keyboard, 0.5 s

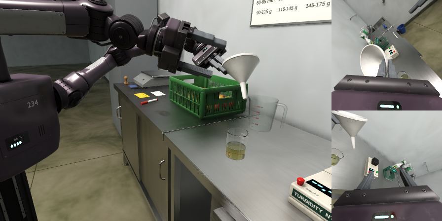R 108 48 491, 95 29 -12, 18 -82 -55, 75. L 195 98 695, 44 40 -81, -75 66 -8, 6. Camera 1307, 0 33 94, 100 1 0

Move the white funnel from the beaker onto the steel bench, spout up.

R> d30 r12 w12 k8 q9 l9 x12 L> a15 r59 s47 k19 e3 l1 x6
